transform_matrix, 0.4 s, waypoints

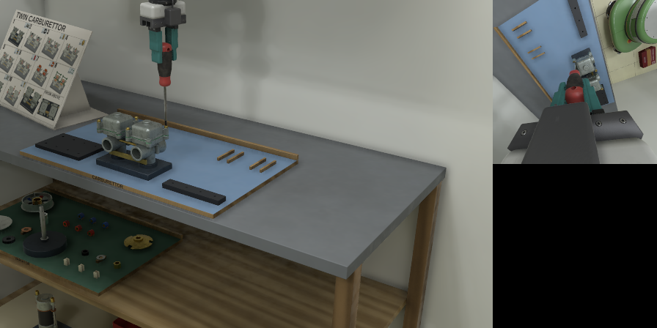R 653 -95 301, 0 0 -100, -97 24 0, 31. Base. Camera -581 -1080 705, 78 48 -39, 53 -85 2
matrix: -0.239 -0.971 0.000 0.653 -0.971 0.239 -0.002 -0.095 0.002 0.000 -1.000 0.301; gripper: 0.031
base: 0.000 0.000 0.000

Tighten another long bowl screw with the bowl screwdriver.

matrix: -0.915 -0.404 -0.002 0.653 -0.404 0.915 -0.001 -0.094 0.002 0.000 -1.000 0.298; gripper: 0.022
